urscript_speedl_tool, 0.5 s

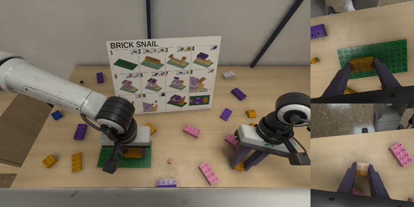R 292 500 99, -7 97 -25, -97 0 26, 30. L -79 493 140, 0 100 0, -100 0 1, 62. Base. Head 0 54. Camera 522, 0 81 58, 100 0 0

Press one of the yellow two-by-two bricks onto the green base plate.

speedl(in_tool([0.000, 0.000, 0.000, 0.00, 0.00, 0.00]), a=5) # right
rq_move(255) # right
speedl(in_tool([-0.001, -0.002, 0.035, 0.00, 0.00, 0.00]), a=5) # left
rq_move(151) # left
set_base([0.000, 0.000, 0.000])
set_head([0.00, 0.00])
